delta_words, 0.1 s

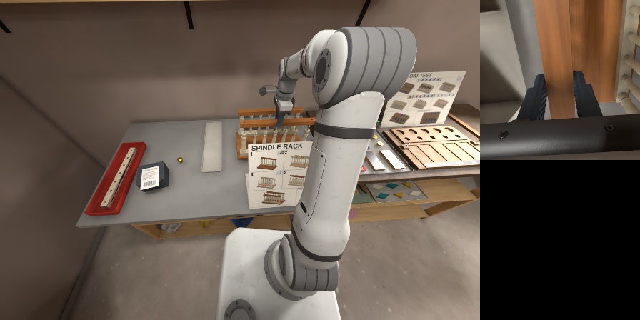R 174 465 588, 0 100 0, -7 0 100, 28. Base. Camera 706, 0 79 62, 100 0 0

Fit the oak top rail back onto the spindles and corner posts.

R down 2 close 28 B500500500
